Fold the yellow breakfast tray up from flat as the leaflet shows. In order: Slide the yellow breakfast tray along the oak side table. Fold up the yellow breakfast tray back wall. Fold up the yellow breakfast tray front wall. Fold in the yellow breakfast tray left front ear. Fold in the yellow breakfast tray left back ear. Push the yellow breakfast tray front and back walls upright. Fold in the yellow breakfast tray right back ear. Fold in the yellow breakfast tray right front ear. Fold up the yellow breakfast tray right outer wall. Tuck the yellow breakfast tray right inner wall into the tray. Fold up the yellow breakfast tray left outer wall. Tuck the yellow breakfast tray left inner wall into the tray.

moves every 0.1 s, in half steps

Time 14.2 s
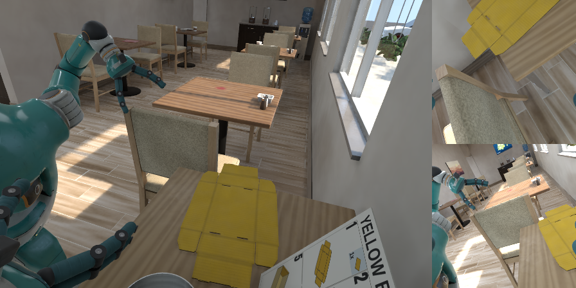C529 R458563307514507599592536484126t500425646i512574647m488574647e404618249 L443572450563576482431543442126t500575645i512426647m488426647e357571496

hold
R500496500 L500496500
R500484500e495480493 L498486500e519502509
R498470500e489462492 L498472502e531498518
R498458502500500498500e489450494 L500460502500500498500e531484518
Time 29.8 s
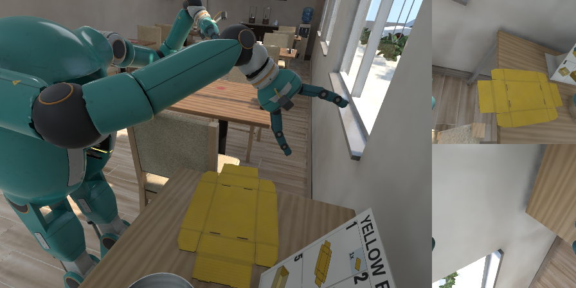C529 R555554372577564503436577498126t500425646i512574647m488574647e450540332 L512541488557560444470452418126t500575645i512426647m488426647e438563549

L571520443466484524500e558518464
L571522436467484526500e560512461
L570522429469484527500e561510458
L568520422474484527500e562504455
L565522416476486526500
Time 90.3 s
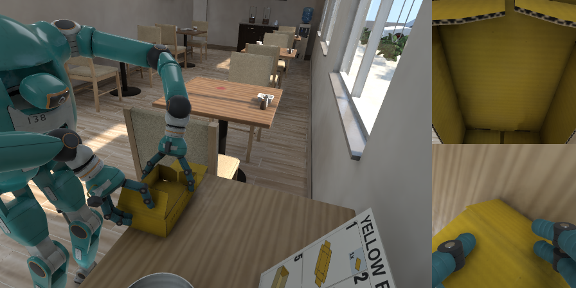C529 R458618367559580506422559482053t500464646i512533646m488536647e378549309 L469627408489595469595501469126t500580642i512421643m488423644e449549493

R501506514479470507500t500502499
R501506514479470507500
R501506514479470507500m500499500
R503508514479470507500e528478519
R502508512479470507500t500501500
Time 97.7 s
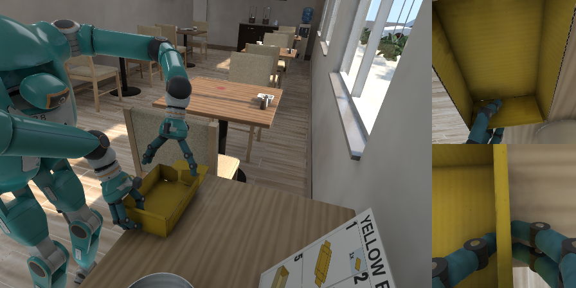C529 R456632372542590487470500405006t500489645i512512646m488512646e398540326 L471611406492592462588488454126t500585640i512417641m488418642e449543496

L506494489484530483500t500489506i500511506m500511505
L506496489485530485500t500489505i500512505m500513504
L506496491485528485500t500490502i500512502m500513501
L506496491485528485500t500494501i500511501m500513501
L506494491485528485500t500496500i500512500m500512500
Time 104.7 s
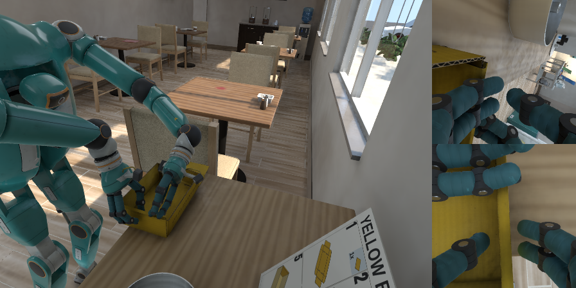C529 R455623373535593488469500405026t500478645i512520646m488520646e397534325 L468618367473549417501414449004t500511645i512491647m488488648e438575472

R498424500507500521500e493442497 Lm500493502
R500456500503500514500e498464502 Lm500494502
Li500461505
Lm500495501
hold
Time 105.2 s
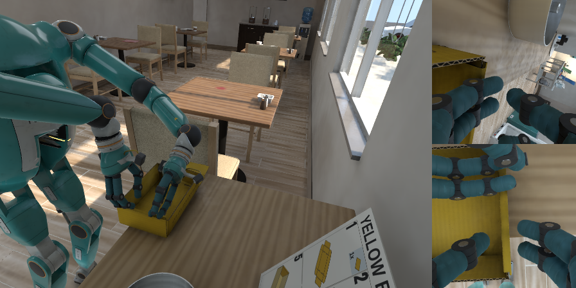C529 R454613373526596491469500405026t500478645i512520646m488520646e396526325 L468618367473549417501414449004t500511645i512491647m488488648e438575472

Lm500496501
Lm500496501
R503502497
R505502497 Li500460504
Lm500497500
hold
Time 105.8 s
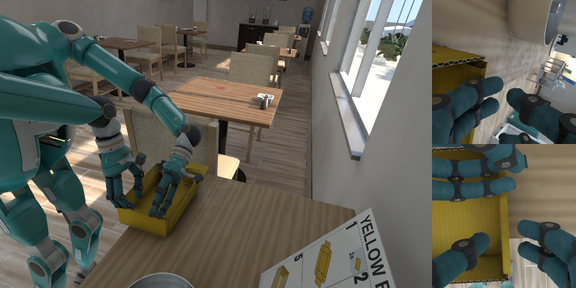C529 R454613373526596491469500405026t500478645i512520646m488520646e396526325 L468618367473549417501414449004t500511645i512491646m488488647e438575472

Lm500498500
Li500459505m500498501
hold
hold
Lm500499501
Li500458505
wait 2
Lm500499500
Li500457505
Lm500499500
Lm500500501
Li500456505m500501500
L501532504
L501534504
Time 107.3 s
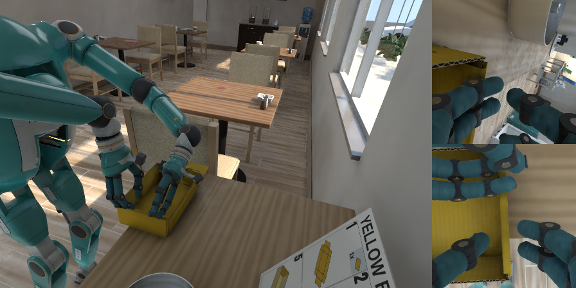C529 R454613373526596491469500405026t500478645i512520646m488520646e396526325 L468618367473549417501414449003t500511645i512492646m488490647e438575472

hold
Li500455505
hold
hold
Li500454505
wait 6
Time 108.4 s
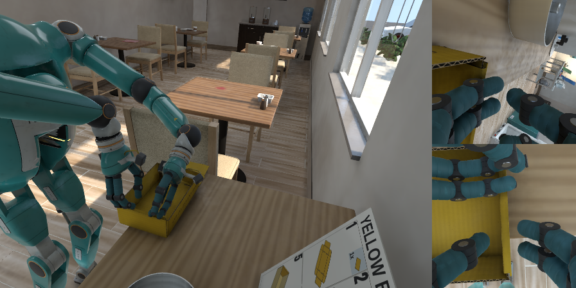C529 R454613373526596491469500405026t500478645i512520646m488520646e396526325 L468618367474549417501414449003t500511645i512492646m488490647e438575472

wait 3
L499530504
L496512501
L495494497502502502500i500454504
L498480492
L500472490i500466501
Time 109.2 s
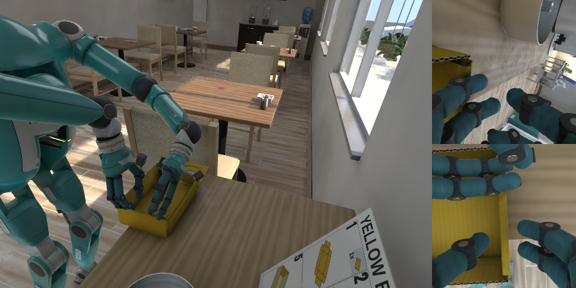C529 R454613372526596491469500405026t500478645i512520646m488520646e396526325 L468614365473549417500414449013t500511645i512472651m488490647e440573473

R500502500 L506466489i500478500
L511464494i500493500
L514466516504502499500i500516499
L518476545505502497500i500532497
L519490570507498494500i500532495
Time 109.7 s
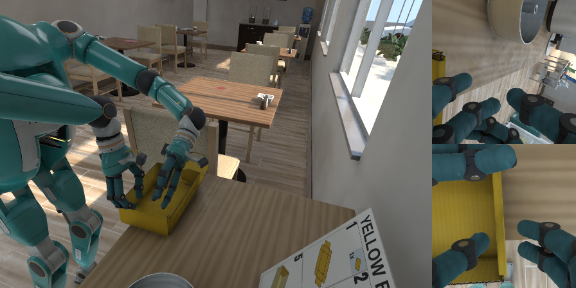C529 R455612372527596491469500405026t500478645i512520646m488520646e396526325 L472604368473552419499416446016t500511645i512468651m488490647e443567475

L517500580509492494500i500522496
L509502574512488499500
L501500561513484505500i500505499
L494498550515480511500
L491496543515478515500e507466552
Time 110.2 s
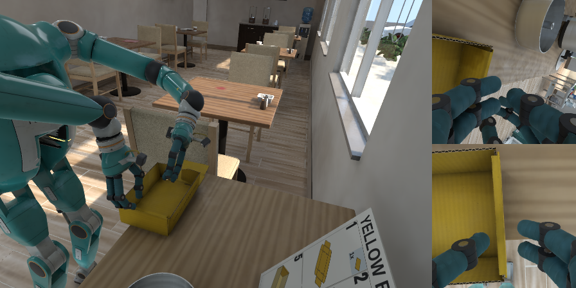C529 R454613372527596491469500405026t500478645i512520646m488520646e396526325 L474603387483561423508423437004t500511645i512489647m488490647e445563496

L489492537515476515500
L491492535515478515500
L494496522510488510500
L497502507
L498506502500500502500
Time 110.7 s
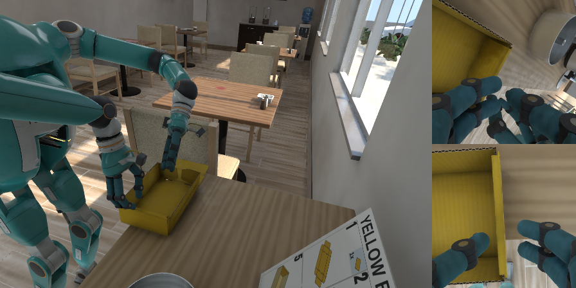C529 R454613372526596491469500405026t500478645i512520646m488520646e396526325 L473601394489567427524431432004t500511645i512490647m488490647e446555504

L500504500
hold
hold
hold
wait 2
L499506504508488507500t500509501i500492500m500492500
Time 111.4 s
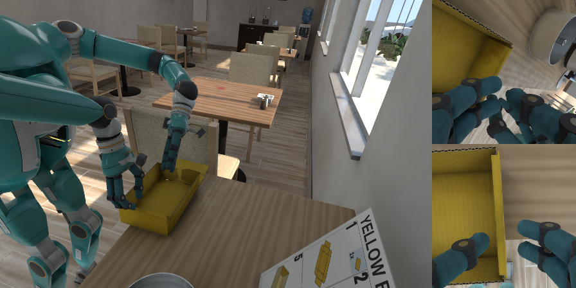C529 R454613372526596491469500405026t500478645i512520646m488520646e396526325 L473602394488567427525431432004t500511645i512490647m488490647e446556504

L496510511515478513500t500517501i500483500m500483500
L497508515516476517500t500524500i500476500m500478500
R502502502502500502500 L497510515516476517500t500526500i500473500m500475500
R511504506512500508500 L497510513518474517500t500527499i500472499m500472499
R521504510523498513500 L499508513518474517500t500527499i500472499m500471499
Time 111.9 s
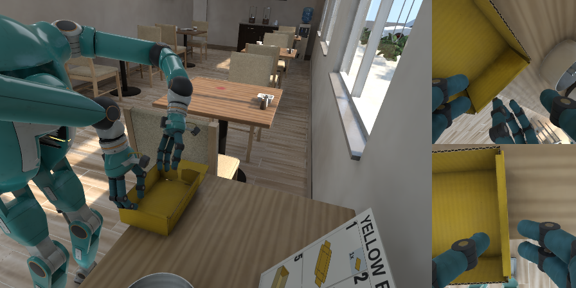C529 R456613373523597497470504405026t500478645i512520646m488520646e396527325 L472604398495577437552448432075t500547646i512455647m488456647e447549504

R527504511528496517500 L497508513518476517500t500527499i500474499m500473499
R529502510528496517500 L497510515518476517500t500527498i500472498m500472498
R527502513528496517500 L499508515515474515500t500526493i500472492m500472492
R525504511526498515500 L499508513515474515500t500524488i500472487m500472487
R516504507516498509500 L497510513518476517500t500521486i500476485m500475485
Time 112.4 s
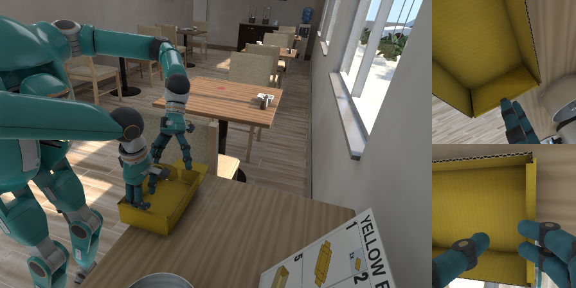C529 R462614377508598521471522407026t500478645i512520646m488520646e398535325 L472606402497585447572465440126t500584640i512416641m488417641e448543502

L497510513518476517500
L497508513516476517500t500508493
R498500500 L497508515516474517500t500505496i500497498
L499510515518474517500
L499510513518476517500
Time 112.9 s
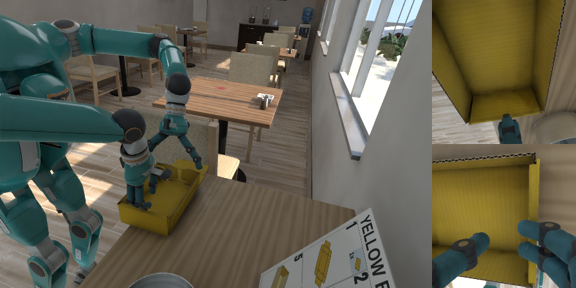C529 R463614377507597523471524407026t500478645i512520646m488520646e398536326 L471609407493592462590489458126t500600628i512400630m488400630e449540499

L499510513517476515500
L499512513515478515500
L500526508510486510500
L500542502
L500548500
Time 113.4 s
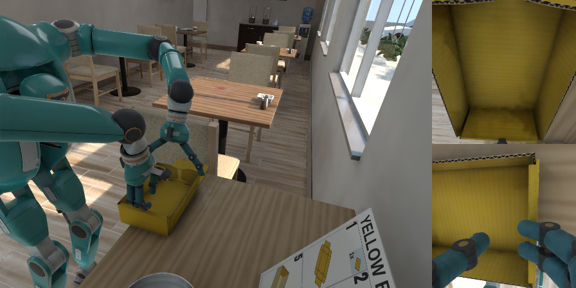C529 R463614377507597523471524407026t500478645i512520646m488520646e398536326 L471615409490595469595501470126t500601628i512400630m488400630e450542494

L500548500
L500548500
L500546500
L500528500
hold
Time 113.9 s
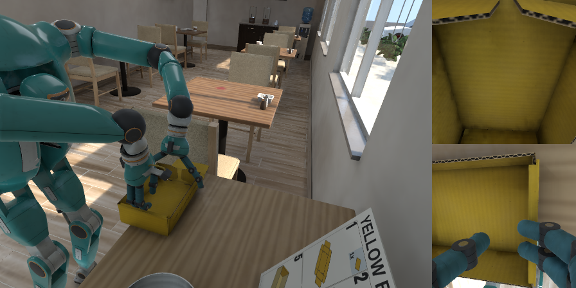C529 R463614377507597523471524407026t500478645i512520646m488520646e398536326 L471627409490595469595500470126t500600628i512400630m488400630e449548493

hold
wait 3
R498500502
L500498500
R498498500
hold
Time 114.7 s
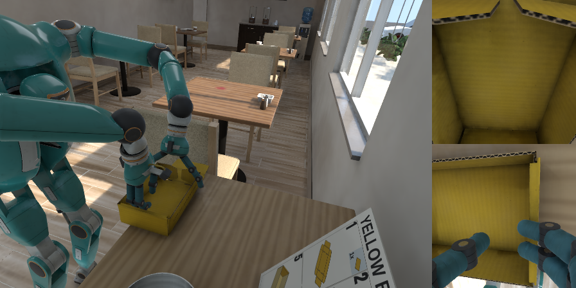C529 R463614377507597523471524407026t500478645i512520646m488520646e398536325 L471626409490595469595500470126t500600628i512400630m488400630e449548493

R500500500
hold
R500502500 Lt500488509i500509505m500509505
R500502498 L502500500t500485512i500513508m500513508
R500504498 Lt500485511i500513508m500513508
R500504498 Lt500487509i500511508m500511508
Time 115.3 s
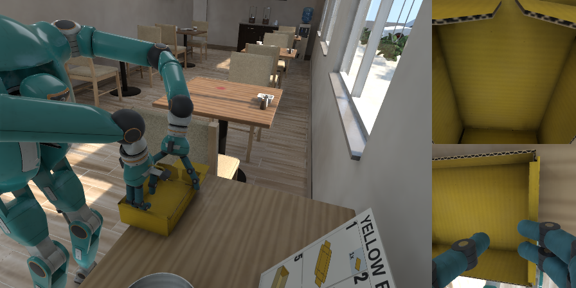C529 R462614377507597523471524407026t500478645i512520646m488520646e398536325 L471626409490595469595500470126t500588638i512410636m488411637e449548493

R500504498 Lt500498501i500501500m500509506
Lt500492504i500506503m500504502
Lt500485506i500511505m500508503
Lt500477509i500515507m500513505
R502502500 Lt500481507i500514506
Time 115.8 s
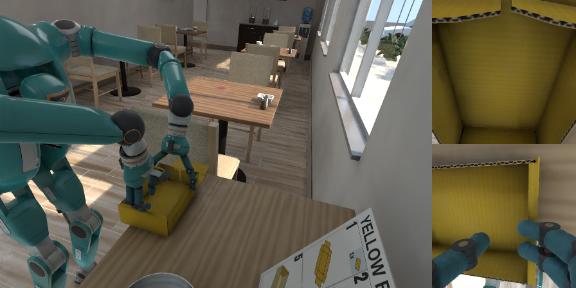C529 R462615377507597523471524407026t500478645i512520646m488520646e398537325 L471626409490595469595500470126t500576644i512418640m488419641e449548493

R500510500 Lt500485505i500514506m500513505
R500518500 Lt500485505
R500520500
R500516500500502500500i500501501 Lt500484505m500513505
Ri500503501m500502501
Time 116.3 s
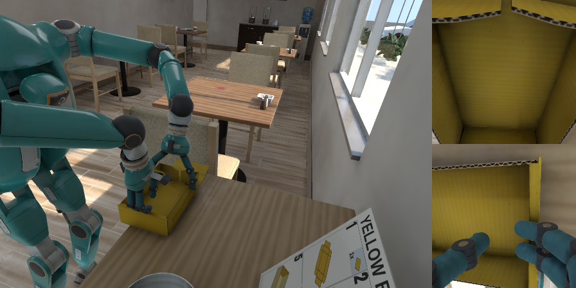C529 R463618377508597523470524408023t500478645i512517645m488518645e398538326 L471626409490595469595500470126t500576644i512418641m488419641e449548493

Ri500504502m500504502
Ri500505502m500505502
Ri500506502m500506502
R497512497i500507502 Lt500489504i500509504m500508504
R497514497i500508502m500507502 Lt500493503i500506503m500506503
R497516497i500508503 Lt500496502i500504502m500504502
R497518497i500509503m500508503 Lt500498501i500503502m500502501
R497520497i500509503m500509503 Lt500499501i500501501m500501501
R497524495i500510503 Lt500500501
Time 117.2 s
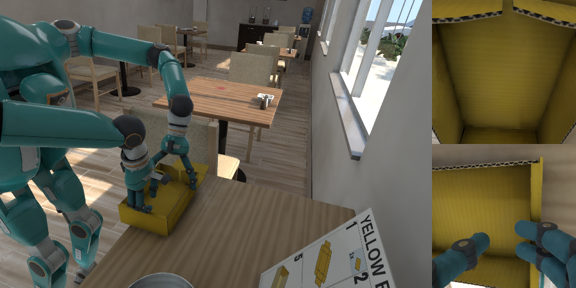C529 R463618377508597522470524408023t500478645i512518646m488518646e398538326 L471626409490595469595501470126t500579643i512417641m488419642e449548493

R497524495i500511503m500510503 Lt500500501i500501500m500500501
R497524495 Lt500498501i500502501m500501501
Ri500512503m500511503 Lt500498501i500501501
Li500500501m500500499
Ri500513503m500512503 Lt500499500
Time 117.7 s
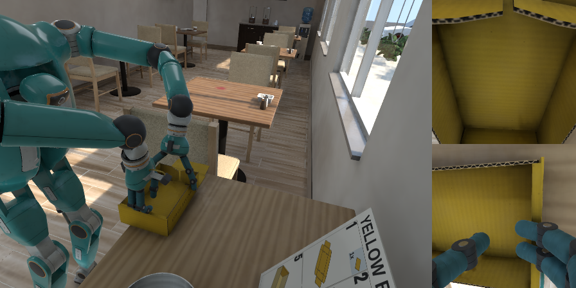C529 R463618377508597522470523408024t500478645i512518646m488519646e398539326 L471626409490595469595500470126t500581642i512416641m488418642e449548493

Rm500512503 Lm500499499
Ri500514503m500512503
R496516493m500513503 Li500501500
R497502495i500514504 Lt500497502m500501501
R497486497504500501500 Li500502501
R499466504508500498500 Lt500496502i500503501m500503501
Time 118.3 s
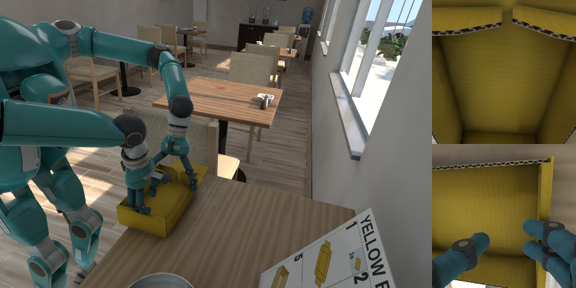C529 R463617378507597523470524408033t500478645i512527649m488528648e398538326 L471627409490595469595501470126t500580643i512416640m488417641e449548493

R499464506508500498500m500502500 Lt500497501i500502501
R499480506i500495498m500493498 Lt500499501
Ri500490497m500491498 Lt500499501m500502502
Ri500490497m500492498 Lt500496502i500503502m500504503
Lt500496501i500502501m500504502
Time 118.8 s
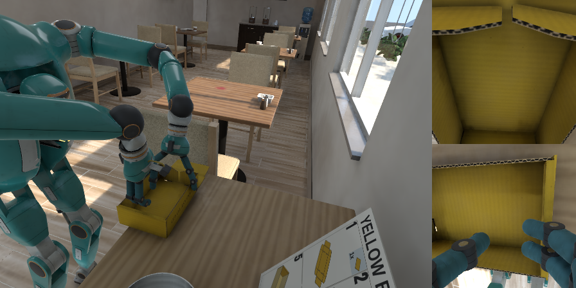C529 R463612379508596526470527409029t500478646i512524647m488523647e397536324 L471626409490595469595500470126t500581643i512416641m488418642e449548493

Lt500497501i500501501m500503502
Rm500499500 Lt500499500m500502500
R500504500 Li500499500m500501500
Lm500500499
Lt500499501m500499500
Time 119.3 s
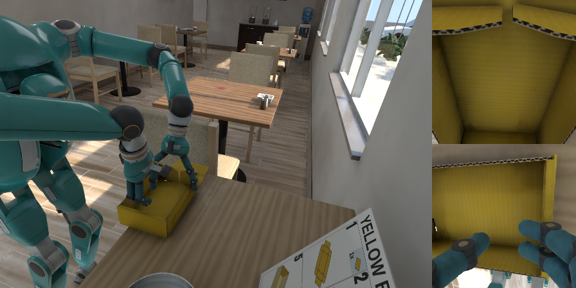C529 R463612379508596526470528409026t500478645i512522647m488521647e397536325 L471626409490595469595500470126t500580642i512415640m488418641e449548493

Li500502500
Lm500501501
R500502502 Li500501500m500501500
R502504512504500499500 L500498500t500499500i500499500m500501500
R505504522507500496500 L500490500t500501499i500498499m500499499
R505504525507500496500 L500468500t500502498i500497498m500497498
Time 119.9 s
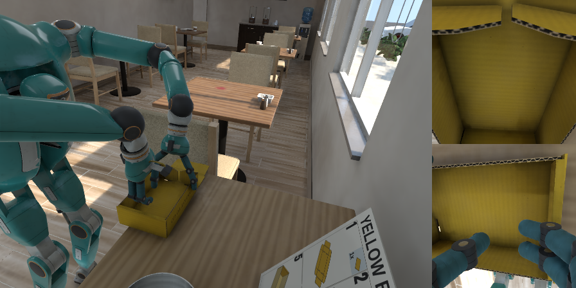C529 R463612381509595529471530409026t500478645i512522646m488521647e397537325 L471625409490595469595500470126t500580642i512415640m488417641e449548493

R507504525508500498500 L500448500t500504497i500496497m500496497
R503504516506500499500e503502505 L500442500t500513491i500489493m500487492
L500446500t500515490
L500466500
Lt500505495
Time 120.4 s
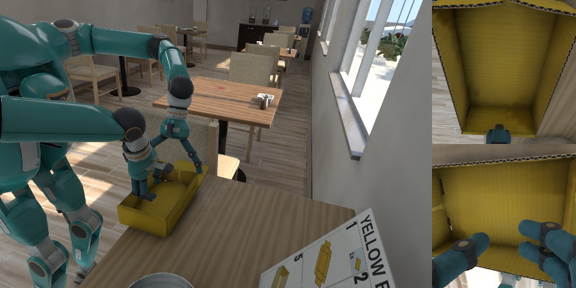C529 R464613385511594533471534411026t500478645i512521646m488521647e398538326 L471612409490595469595500470126t500595632i512404633m488405633e449540495

Lt500502498
hold
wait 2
R500500500
R502498500
hold
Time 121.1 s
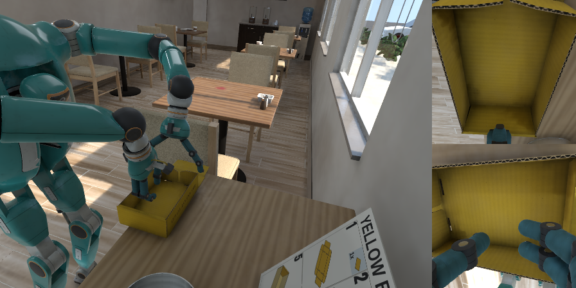C529 R464612384511594533471534411026t500478646i512521646m488521647e398538326 L471612409490595469595500470126t500597630i512404633m488404633e449540495

R500500500
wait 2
R503514514502500500500 L495496517498510488500t500491507i500508505m500508505
R506528527506500499500 L493492536497520474500t500487510i500512508m500512508
R506536527 L493490544496522470500t500487509
R506542519 L495490544496522470500t500487508i500510506m500511507e489472555
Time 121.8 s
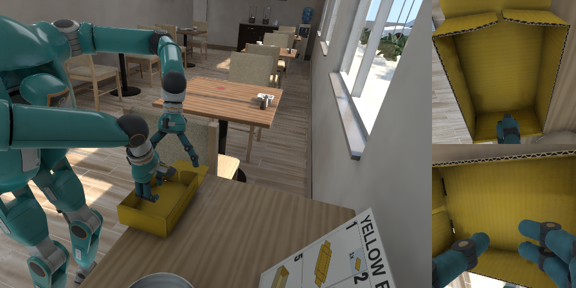C529 R465617389511593535471537411026t500478646i512521646m488521647e400542328 L470610415501595468590485459126t500586639i512413639m488413639e448537504

R504550511502500500500 L495490542496522472500t500488507i500514508m500513508
R501554506 L495492542498522472500t500491505i500513506m500513506
R501546504 L491506545498522472500t500492502i500511504m500513503
R500538502 L485518546496522470500t500493501i500510502m500512501
R500534500 L483522546496520470500i500513500m500512500
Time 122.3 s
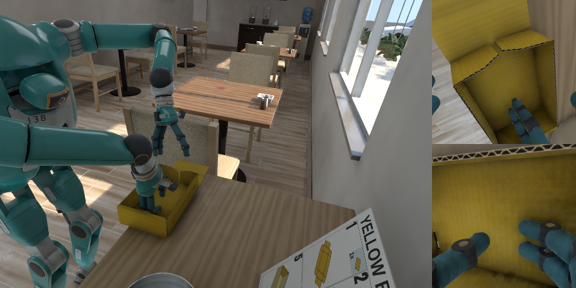C529 R466630391511593536471537412026t500478645i512521646m488521647e401550332 L468611427519591462572461442123t500571645i512430646m488433647e444533519

R498534500 L483522546496520472500t500497500i500512500m500512500
R500520498 L483524546496522472500t500494500i500511500m500512500
R498516500i500503502 L484524542497520474500t500490500i500512500m500512500
R498514502500500500500i500505503m500505502 L493514526499512484500t500490500i500512500m500512500
Ri500507503m500506503 Lt500491500i500512500m500512500
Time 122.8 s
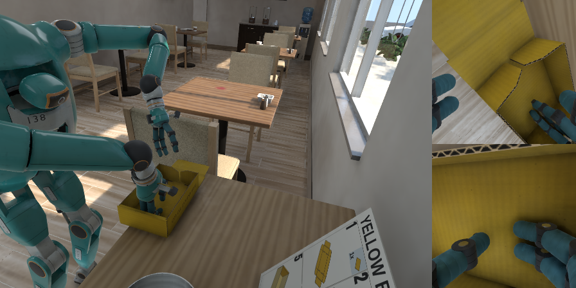C529 R466633390512593535472537412022t500478645i512516644m488517645e401552332 L464616438532583455550445433093t500560646i512449647m488451646e437537532

Rm500507503 Lt500492500i500512500m500512500
Ri500509504m500508504 L502498500500500500500t500491499i500512500m500512500
Rm500509504 Lt500490500i500511500m500505500
R498514502i500510504m500510504 Lt500490500i500505500m500505500
Ri500511504m500510504 Lt500490500i500504500m500503500
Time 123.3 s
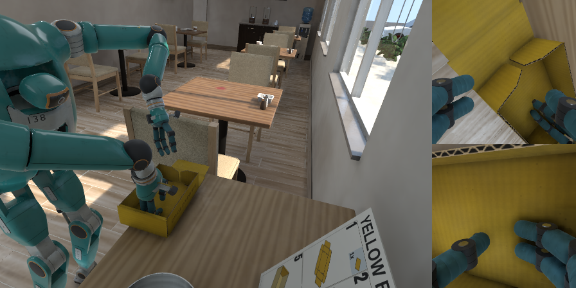C529 R466633390512593535472537412022t500478645i512517645m488517645e401551332 L464616438533583455549444433065t500546646i512465647m488464647e437537533

Ri500511504m500511504 Lt500490500
Ri500512504m500512504 Lt500499500
Ri500512504 Lt500494499i500507499m500507499
Ri500513504m500512503 L500508502500496500500t500495500i500501500m500501500
Ri500513504m500513503 L497536513500486500500t500491499i500505499m500505499
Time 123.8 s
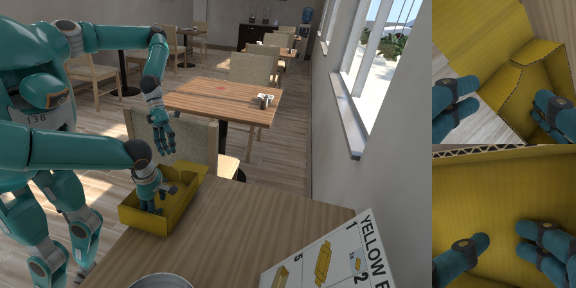C529 R466632391512593535472537412024t500478645i512518646m488518646e401551332 L464616438533583455550444433050t500536645i512470646m488470646e437538533

Ri500514504 L490560522500478500500t500498500i500497500m500497500e495546505
Rm500513503 L490566522500478500500e495552503
Ri500514504m500513503 L494566518500480500500m500497501e494554499
Ri500514504m500513503 L502566508e497550495
Rm500514503 L516556497e501538487
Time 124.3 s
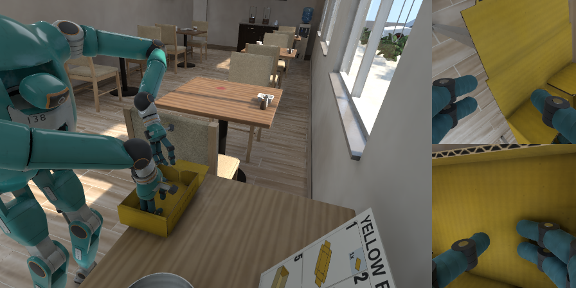C529 R466632391512593535472537412025t500478645i512520646m488520646e401551332 L462634443540583462560444443050t500534645i512467646m488467647e436551533

Ri500515504 L540532487e510516478
L556496486498498498500e512492481
L541456502493492497500e502470508
L519430521491486498500
R497520497500500502500i500515504m500514504 L514416526487480499500
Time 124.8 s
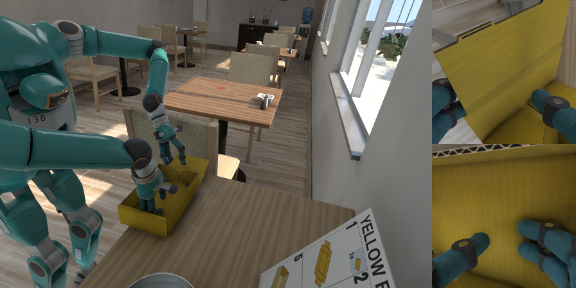C529 R466632391512593535472538412026t500478645i512520646m488521646e401551332 L471629443544581461563441449051t500534645i512467646m488465647e436548533

L515418515483478497500m500502499
L519422494485480497500m500503499e493470514
L520426471485482499500m500504499e509476492
Rm500513503 L518440449489486498500e520492471
L511460436492490500500m500504499e529506455
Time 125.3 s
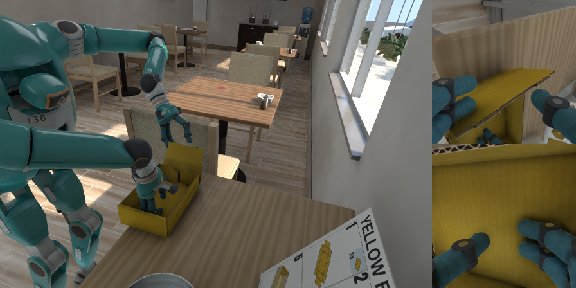C529 R466632391512593536472538412026t500478645i512521647m488521647e401551332 L476609440552575459569434469051t500534645i512467646m488466647e436542534

L505474427494494499500e533512442
L498492433498496500500
L500496461m500502500
Ri500515503 L501500487
hold
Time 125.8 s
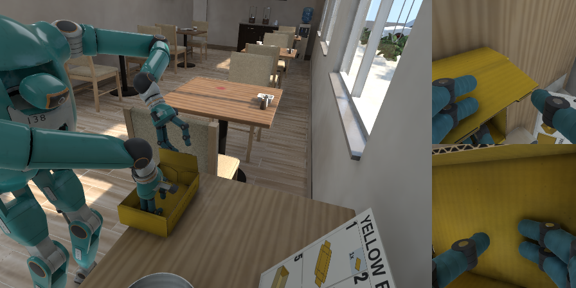C529 R466632391512593536472538412026t500478645i512521647m488521647e401551332 L476605427554573459570434473050t500534645i512467646m488468646e441545524

hold
Rm500513502 Lm500500501
hold
L504504499m500499501
Rm500512503 L506504499
Ri500514503
Lm500499500
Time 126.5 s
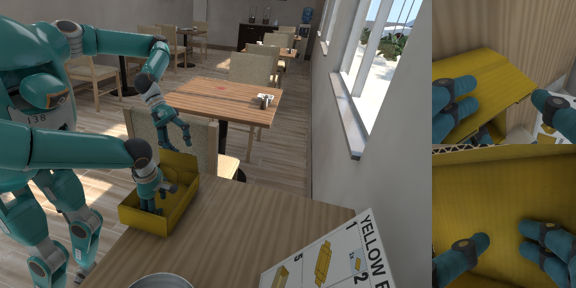C529 R466632391512593536472538412026t500478645i512521647m488522647e401551332 L476605427554573459570433473050t500534645i512467646m488468647e441545524

L502502498
Lm500498500
L504522501
L506548507500502500500
L508558509506508501500m500498500
L509552502515518501500e506502489
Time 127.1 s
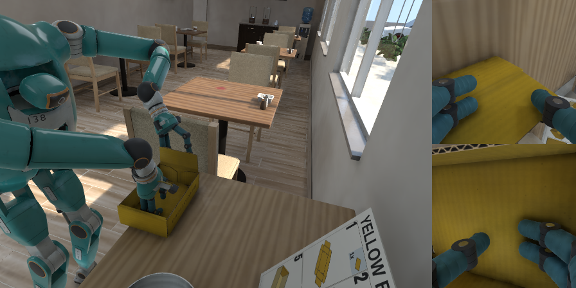C529 R466632391512593535472538412026t500478645i512521647m488521647e401551332 L477615428552575459568435467050t500534645i512467646m488467647e441549524

L505538495520526500500
L500522492522528497500m500498500
L498512490522528495500m500499500
L498508488519528494500m500501500
L497508486519528494500m500501500
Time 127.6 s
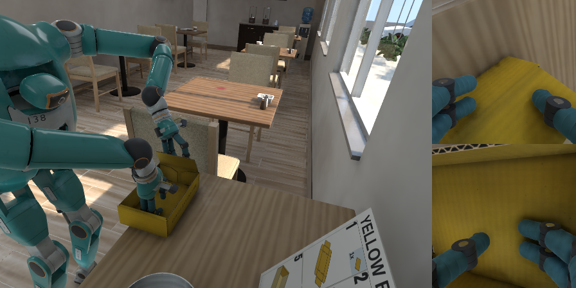C529 R466632391512593535472538412026t500478645i512521646m488521647e401551332 L477619427546580461555440442052t500535645i512467646m488466647e444545519

Rm500511503 L495510485521530493500t500499500
L493510485521530493500t500498500e512478471
L493508485521530493500
L495508485521530493500t500498500
L495510487521530493500
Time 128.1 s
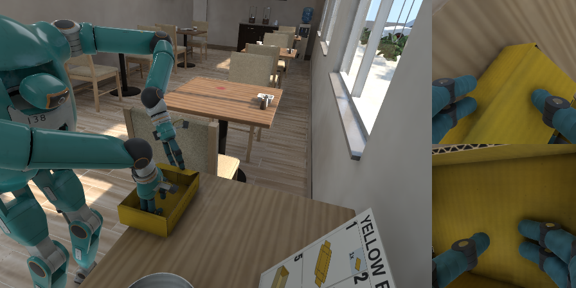C529 R466632391512593536472538412026t500478645i512521646m488521647e401551332 L476621424541585466529452417050t500534645i512467646m488467647e447540512

L494512489521530493500
L494512489521530493500t500498501
L494512491521530493500
L494512493521528492500e506482468
L492514493521528493500t500499500
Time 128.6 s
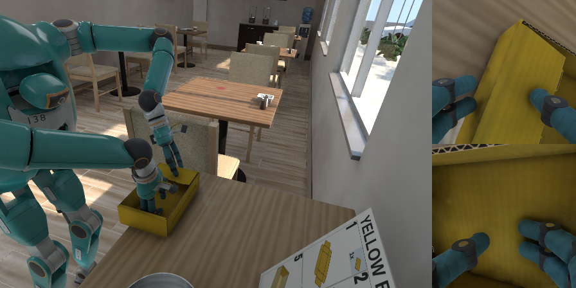C529 R466632391512593536472538412026t500478645i512521646m488521647e401551332 L473624422539588472501469405050t500533646i512467646m488467647e448536504

L492514493521528493500
L492514493521528493500
L494514493521528493500t500500499
L494512493521530492500
L492514493521528492500
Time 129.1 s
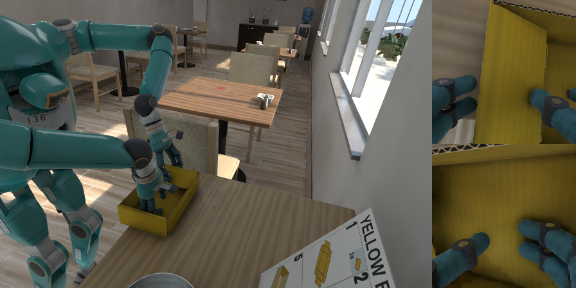C529 R466632391512593536472538412026t500478645i512521646m488521647e401551333 L471627420538590479472489405050t500534645i512467646m488467647e449533496

L495510495515520495500
L500506498
Rm500511503 Lt500501500
Lm500501500
Li500501500m500502500
L502508500i500510500m500510500
